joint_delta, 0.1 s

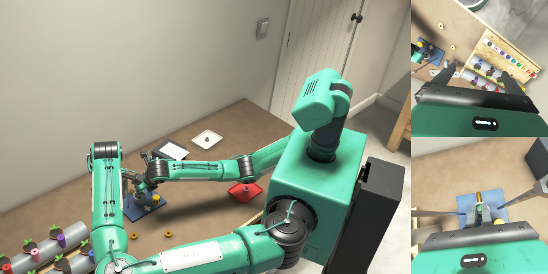R joints 36 9 -45 85 -1 -91 -116, 693 -96 96, 53 -23 -82, -40 -92 0, 11. L joints 91 47 -82 103 92 -98 55, 585 242 350, 0 0 -100, 0 100 0, 110. Torso joints 721. Base. Camera 14 989 1346, 28 -74 -61, -91 -41 7

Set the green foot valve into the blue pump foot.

R499500500498500503501497 B500500500
